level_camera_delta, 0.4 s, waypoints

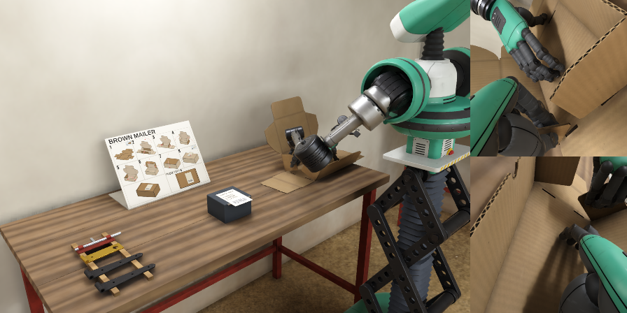R 403 713 1784, -3 100 -1, -84 -3 -54, 96, tips 14 -37 105, 21 130 107, 4 131 108, -13 131 104, -31 125 83. L 244 663 1695, -31 90 30, -70 0 -72, 0, tips 11 -37 124, 20 -49 125, 5 -51 124, -13 -51 121, -28 -50 110. Base. Camera 1559, -1 34 94, 100 3 0

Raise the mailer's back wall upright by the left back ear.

R503518501500500496500t496508506i500500500m498479509r500500500l500501501 L499510499497499496500t511478491i500512495m500502499r501504499l499502499 B500500500
